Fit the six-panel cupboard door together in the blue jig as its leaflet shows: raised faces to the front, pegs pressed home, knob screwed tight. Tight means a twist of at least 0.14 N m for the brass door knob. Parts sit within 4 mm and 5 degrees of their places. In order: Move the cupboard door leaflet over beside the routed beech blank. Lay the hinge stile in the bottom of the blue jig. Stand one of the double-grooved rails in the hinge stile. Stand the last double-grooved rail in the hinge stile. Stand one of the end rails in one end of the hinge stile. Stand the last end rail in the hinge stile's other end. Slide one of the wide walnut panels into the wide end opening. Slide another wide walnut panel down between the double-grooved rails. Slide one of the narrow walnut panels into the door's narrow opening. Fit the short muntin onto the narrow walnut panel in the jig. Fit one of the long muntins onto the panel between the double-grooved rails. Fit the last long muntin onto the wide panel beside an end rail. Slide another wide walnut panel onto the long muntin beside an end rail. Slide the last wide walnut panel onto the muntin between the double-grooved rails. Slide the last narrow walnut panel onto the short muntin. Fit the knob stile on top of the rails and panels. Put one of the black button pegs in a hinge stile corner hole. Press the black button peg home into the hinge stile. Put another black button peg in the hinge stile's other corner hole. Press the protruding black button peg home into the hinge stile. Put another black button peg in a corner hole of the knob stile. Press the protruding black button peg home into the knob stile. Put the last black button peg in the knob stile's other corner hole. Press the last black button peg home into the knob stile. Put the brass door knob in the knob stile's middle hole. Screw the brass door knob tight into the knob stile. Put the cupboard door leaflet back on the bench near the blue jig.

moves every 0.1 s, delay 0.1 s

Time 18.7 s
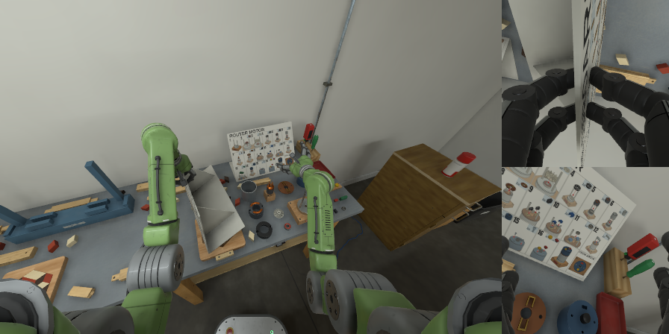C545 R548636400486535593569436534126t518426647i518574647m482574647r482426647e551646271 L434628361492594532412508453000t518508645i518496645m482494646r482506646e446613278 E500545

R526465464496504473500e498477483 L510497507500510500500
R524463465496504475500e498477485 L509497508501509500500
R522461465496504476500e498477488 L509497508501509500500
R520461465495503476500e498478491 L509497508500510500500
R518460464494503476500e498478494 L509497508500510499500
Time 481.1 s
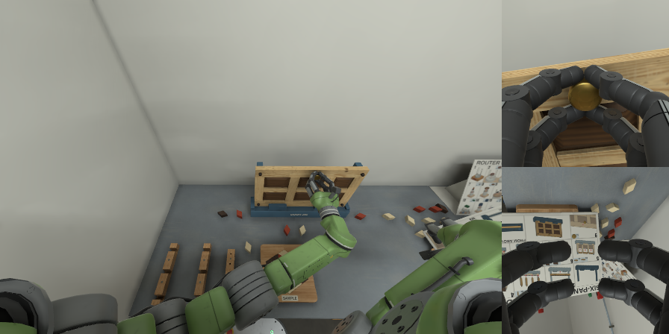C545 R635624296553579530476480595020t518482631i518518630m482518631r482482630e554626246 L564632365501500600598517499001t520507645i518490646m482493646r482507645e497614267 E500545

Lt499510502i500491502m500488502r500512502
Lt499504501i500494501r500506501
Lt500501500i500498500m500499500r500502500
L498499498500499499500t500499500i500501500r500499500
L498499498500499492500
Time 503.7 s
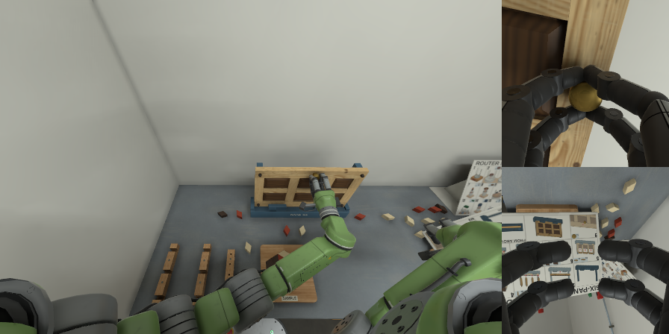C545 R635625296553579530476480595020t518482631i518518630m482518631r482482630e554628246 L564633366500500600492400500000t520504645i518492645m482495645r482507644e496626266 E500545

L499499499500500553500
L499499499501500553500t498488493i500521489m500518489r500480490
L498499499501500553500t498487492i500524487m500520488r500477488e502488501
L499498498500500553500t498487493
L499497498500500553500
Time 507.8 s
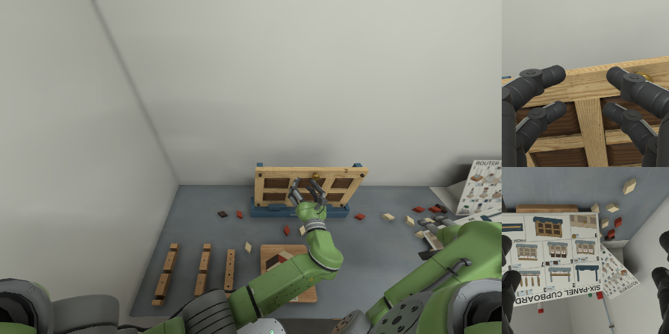C545 R635625296553579530476480595126t518427647i518573647m482573647r482427647e554628247 L546625351500500600598517500034t518525646i518475646m482475647r482525647e476621255 E500545

Rt500505500i500497500m500497500r500503500 L496498498501500499500
Rt500511500i500491500m500491500r500509500 L488494497504498492500
Rt500512500i500488500m500488500r500512500 L479489496507496485500
Rt500510500i500489500m500489500r500511500 L472485496510495479500
Rt500506500i500489500m500489500r500511500 L468482496513494474500
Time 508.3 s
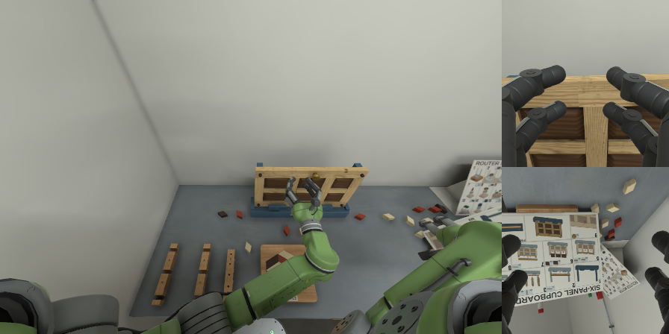C545 R635625296553579530476480595110t518438647i518564647m482564647r482437647e554628247 L540622350496493600600502504034t518525646i518475646m482475647r482525647e474622254 E500545

Rt500505500i500489500m500489500r500511500 L467482496514493472500
Rt500504500i500489500m500489500r500511500 L467482496514493472500
Rt500505500i500489500m500489500r500511500 L467482497514492472500
R499500500t500507500i500489500m500489500r500511500 L467482497514492472500
Rt500508500i500488500m500489500r500512500 L467481497514493472500
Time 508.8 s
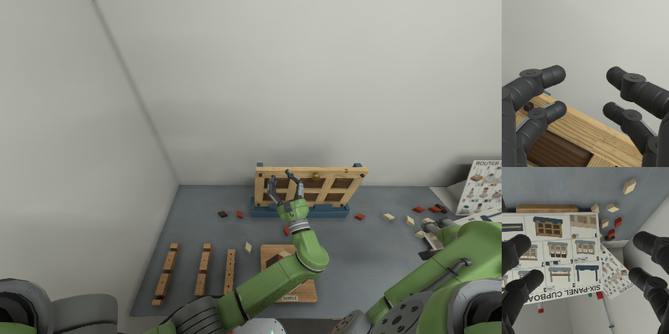C545 R635625296553579530476480595085t518446647i518548647m482548647r482453647e555628247 L523612348476476594587452510034t518525646i518475646m482475647r482525647e470628253 E500545

Rt500508500i500490500m500490500r500510500 L467481498514493472500
Rt500509500i500495500m500495500r500505500 L466482499514493471500
R499499499t500509500i500497500m500496500r500503500 L466482499514493471500
Rt500508500 L465482499513493471500
Rt500501499i500493499m500493499r500507499 L465481500513494472500
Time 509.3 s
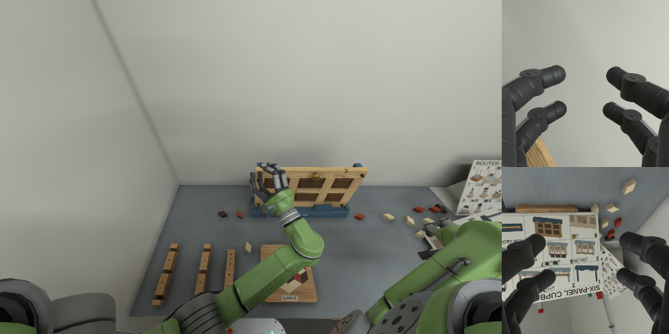C545 R635625296553579530476480595061t518460647i518537647m482537647r482463647e555628247 L505603347452472583550414500034t518525646i518475646m482475647r482525647e470630254 E500545

Rt500508498i500483497m500484497r500516497 L465481500514494472500
Rt500503500i500498500m500498500r500502500 L465481500514494471500
Rt500502501i500505501m500505501r500495501 L464481500514494471500
Rt500498500m500509501 L464482500513494471500
Rt500499500 L463483500513495471500
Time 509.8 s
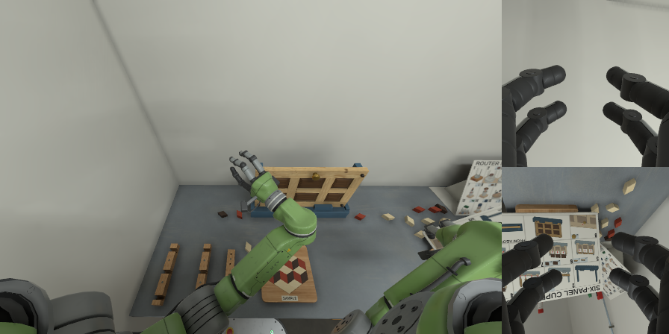C545 R635625296553579530476480595052t518465647i518533647m482533647r482468647e555628247 L486594348432483572502402479034t518525646i518475646m482475647r482525647e471630258 E500545

R499499499 L463483501514495472500
L464484500514495472500
L464484500514496472500
L465485500514496472500
R499499499500501500500 L464485499514496472500
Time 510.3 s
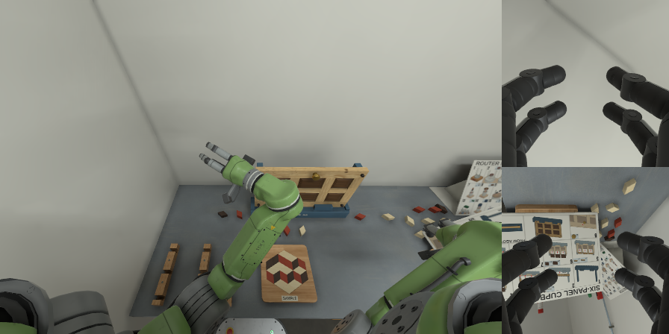C545 R635625297553579530476480595055t518464647i518536647m482536647r482465647e555628247 L467586348424504564457422454034t518525646i518475646m482475647r482525647e470627262 E500545

L465486499515496472500
L466488499515497472500
L467490498515497472500
L467490497515497472500
R499500499 L468491496515497472500
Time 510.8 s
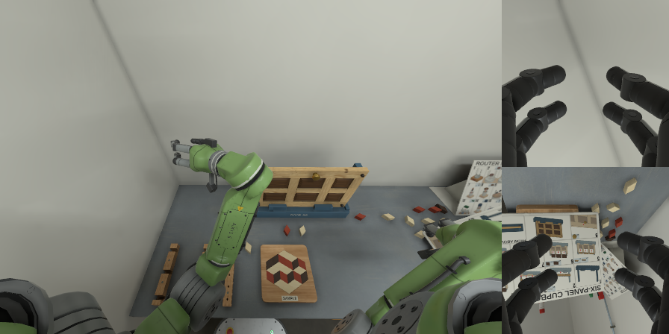C545 R635625297553579530477480595055t518464647i518536647m482536646r482465647e555628247 L449580348427525564431468434034t518525646i518475646m482475647r482525647e468624268 E500545

L470493496515497473500
L471495496516497473500
L472497495516498473500
L473499494516498473500
L474500493517498473500
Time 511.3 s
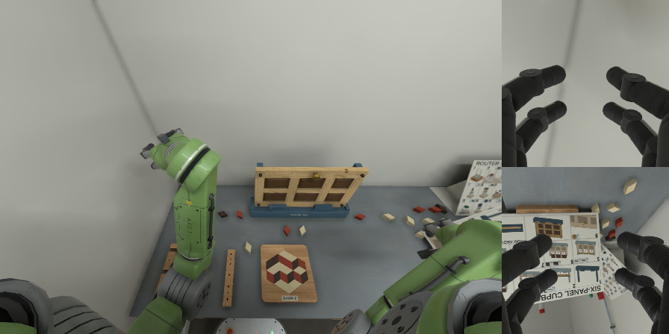C545 R635626297553579530477480595055t518464647i518536647m482536646r482465647e555628247 L435578347441539571432524430034t518525646i518475646m482475647r482525647e461623271 E500545

L475502492517497473500
R499499499 L477504491516498474500
L480504491515498478500
L483504492512499483500
L490503495507499490500
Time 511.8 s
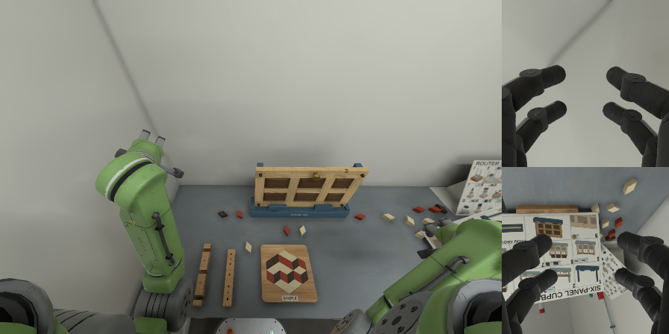C545 R635625297553579530477480595055t518464647i518536647m482536646r482465647e556628247 L424580344456540581457569442034t518525646i518475646m482475647r482525647e451625265 E500545

hold
hold
hold
hold
hold
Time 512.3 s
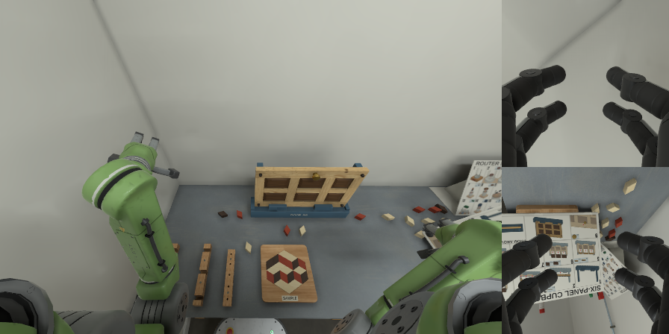C545 R635625297553579530477480595055t518464647i518536647m482536646r482465647e555628247 L422581343458539582461574445034t518525646i518475646m482475647r482525647e448627262 E500545

B498497500
B494491500
B489484500
B484477500
B479471501
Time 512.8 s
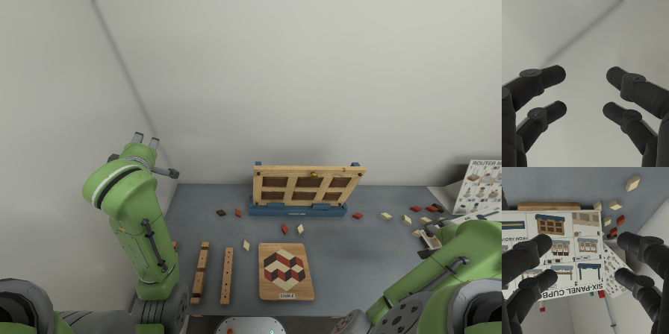C546 R636625296554579530477480595055t518464647i518536647m482536646r482465647e556628246 L422581343458540582461574444034t518525646i518475646m482475647r482525647e449626261 E500545

B475466501
B472461501
B468455500
B466451501
B463448501
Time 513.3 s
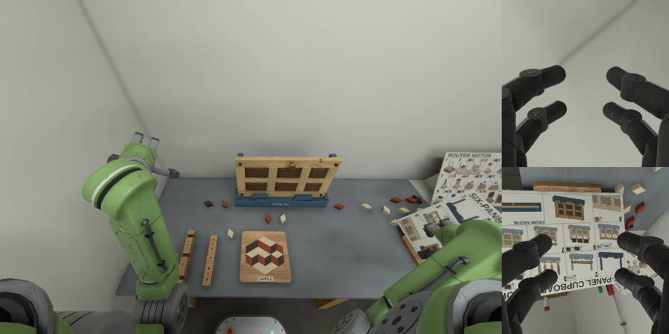C545 R636625297554579530477480595055t518464647i518536647m482536646r482465647e553628248 L422581343458540582461574445034t518525646i518475646m482475647r482525647e447626263 E500545

B461445501
B459443501
B458441501
B458441501
B458441501
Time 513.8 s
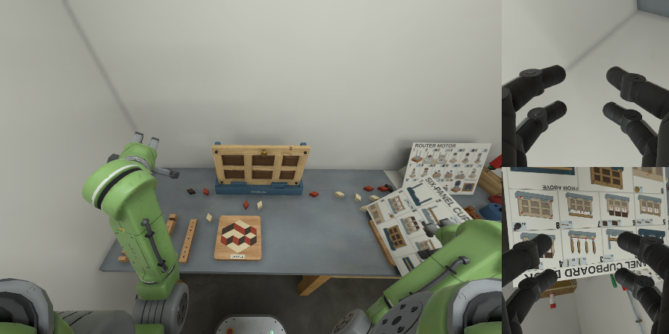C545 R635625297553579530477480595055t518464647i518536647m482536646r482465647e552628249 L422580343458539582461574445034t518525646i518475646m482475647r482525647e445627264 E500545

B458441501
B460444501
B461446500
B464450500
B466453501
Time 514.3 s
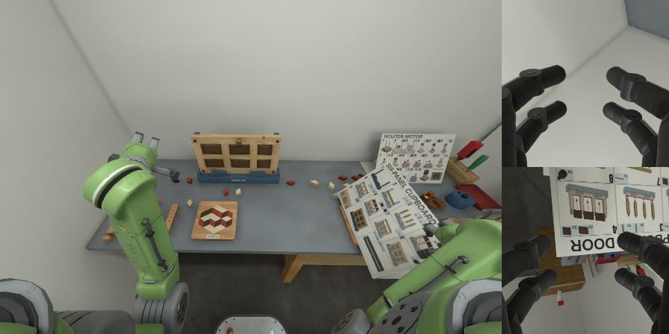C545 R635626297553579530477480595055t518464647i518536647m482536646r482465647e552628249 L422580343458539582461574445034t518525646i518475646m482475647r482525647e445627264 E500545

B469457501
B473462501
B477467500
B481473500
B486480500
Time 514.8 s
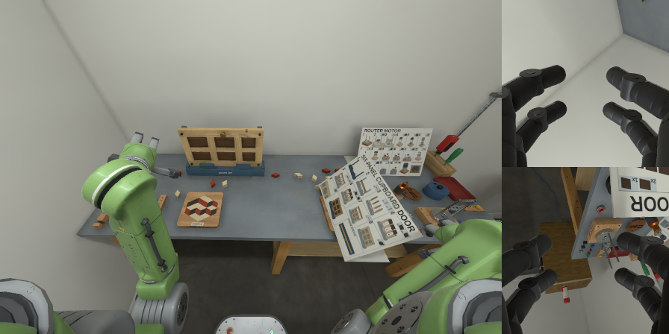C545 R635626297553579530477479595055t518464647i518536647m482536646r482465647e553628249 L422580343458539582461574445034t518525646i518475646m482475647r482525647e446627264 E500545

B490487501
B495493501
hold
hold
hold
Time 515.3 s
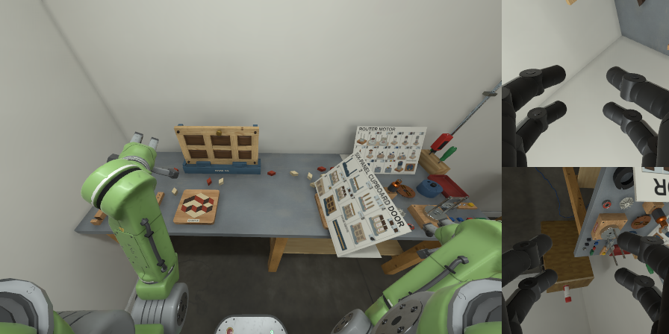C545 R635625297553579530477480595055t518464647i518536647m482536646r482465647e555628247 L422580343458539582461574445034t518525646i518475646m482475647r482525647e448627262 E500545

hold
hold
hold
hold
hold
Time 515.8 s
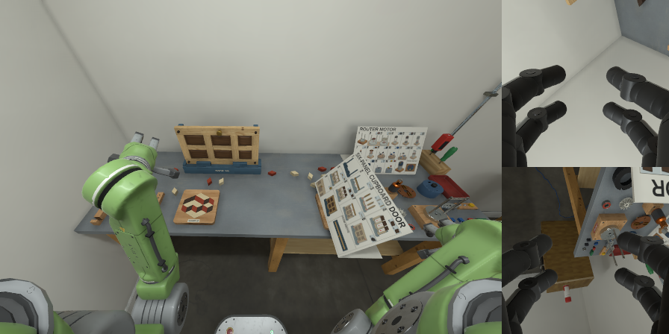C545 R635625297553579530477480595055t518464647i518536647m482536646r482465647e555628247 L422580343458539582461574445034t518525646i518475646m482475647r482525647e448627262 E500545

hold
R498498513499493501500
R497500527498485503500
R497503537497478505500
R498504543496473505500
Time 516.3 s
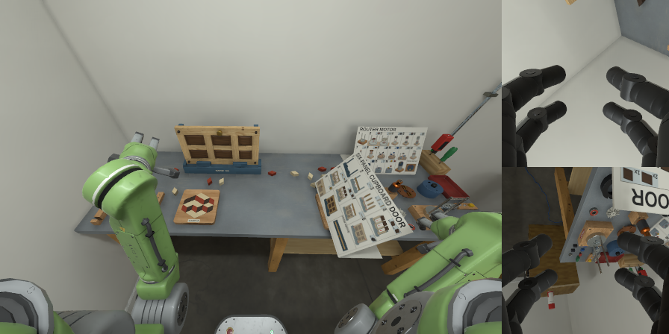C545 R635626305546581535464481591055t518464647i518536647m482536646r482465647e558627249 L422581343458539582461574445034t518525646i518475646m482475647r482525647e449627262 E500545

R498504546496470506500
R497503547496469506500
R496502547497469506500
R496502549497469506500
R497502550496469506500
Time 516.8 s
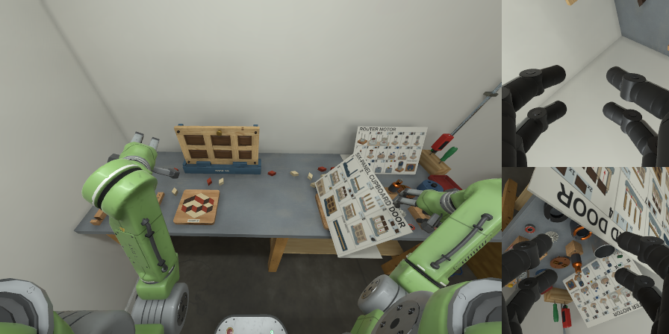C545 R632628330514588545424481562055t518464647i518536647m482536646r482464647e572618261 L422581343458539582461574445034t518525646i518475646m482475647r482525647e448627262 E500545

R497502551496470505500
R496503549497470505500e531475540
R496504544497471506500e529474540
R497503533498474505500e525475532
R497503521499480503500e517481523
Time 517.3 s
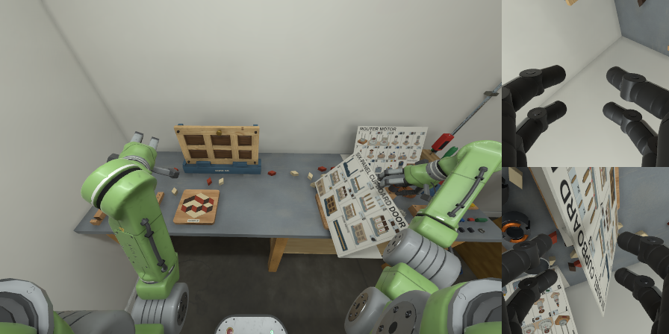C545 R629631355481591536405474515055t518464647i518536647m482536646r482464647e589604281 L422580343458539582461574445034t518525646i518475646m482475647r482525647e448626261 E500545

R497502508500489501500e509492512
R497500500500496500500
R498498498
hold
hold
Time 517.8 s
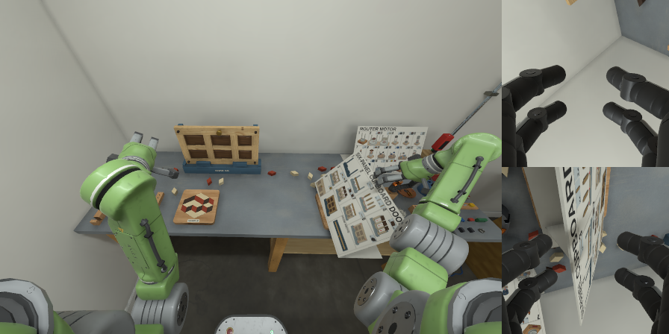C545 R629631359474591531404472501055t518464647i518536647m482536646r482464647e593598287 L422580343458539582461574445034t518525646i518475646m482475647r482525647e448626261 E500545

hold
hold
R499500499
R498501499
R498501498
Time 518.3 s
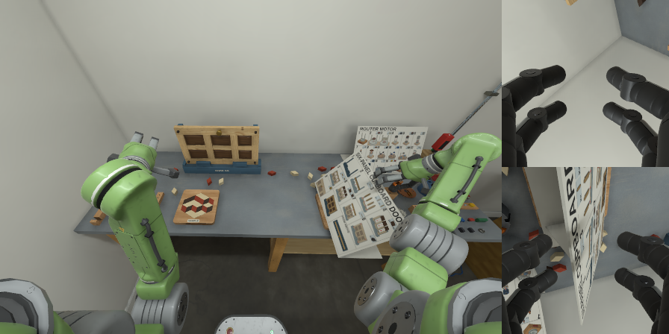C545 R629632359474591532404472501055t518464647i518536647m482536646r482464647e593598287 L422580343458539582461574445034t518525646i518475646m482475647r482525647e448626261 E500545

hold
hold
hold
R501506506500500499500
R501513512500499499500
R498517512500499499500
